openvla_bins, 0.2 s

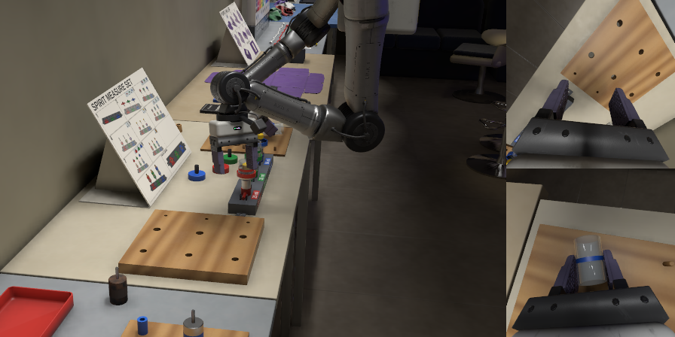R 55 -132 2167, 68 62 39, 20 36 -91, 40. L -39 -7 1458, 6 98 18, -91 13 -39, 67. Base. Camera 701, 2 -93 -36

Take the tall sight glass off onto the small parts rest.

128 128 128 128 128 128 2 128 128 128 128 128 128 182 128 128 128
